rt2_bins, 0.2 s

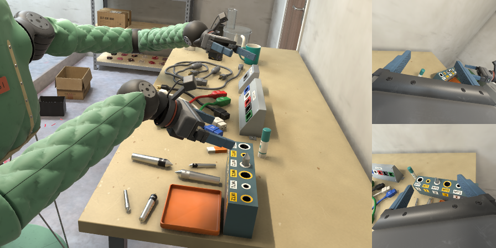R 759 -100 197, 79 44 -42, 49 -87 0, 110. L 776 256 279, 79 -61 -7, -58 -77 25, 110. Camera 804 -844 593, -14 88 -46, 98 20 7

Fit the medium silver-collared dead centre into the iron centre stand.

0 127 127 132 128 128 128 0 128 128 128 128 128 128 0
